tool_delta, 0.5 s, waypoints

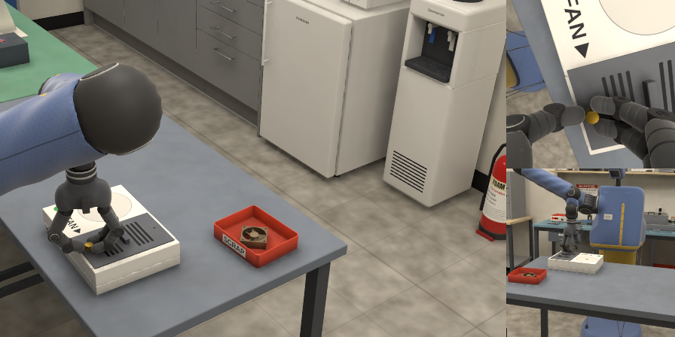R -305 951 1249, 1 100 0, 95 0 30, 8, tips 0 -18 158, 15 9 160, -15 14 160. Camera 1020, 2 51 86, 100 -5 0

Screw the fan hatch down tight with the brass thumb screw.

R501501500500500594492t500507497i500498497m500494498
